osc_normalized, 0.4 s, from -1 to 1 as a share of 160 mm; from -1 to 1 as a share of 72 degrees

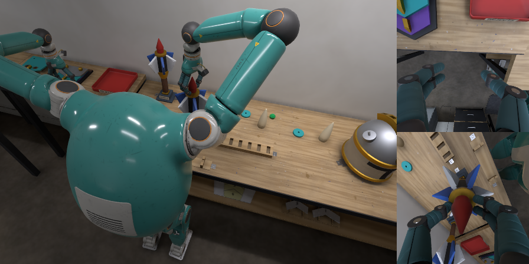R 337 -91 318, 2 3 -100, -87 49 0, 37, tips 0 -27 146, 12 26 147, -12 27 147. L 333 574 198, 1 0 -100, 0 -100 0, 68, tips 0 43 146, 12 -42 147, -12 -42 147. Base. Camera -388 -339 948, 61 19 -77, 29 -96 0

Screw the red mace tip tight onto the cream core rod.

[0.007, 0.010, 0.003, 0.004, 0.005, 0.641, 0.42, 0.000, 0.000, 0.000, 0.000, 0.000, 0.000, 0.000, 0.000, 0.000, 0.000, 0.000, 0.000, 0.000, 0.000, 0.000, -0.07, 0.000, 0.000, 0.000, 0.000, 0.000, 0.000, 0.000, 0.000, 0.000, 0.000, 0.000, 0.000]
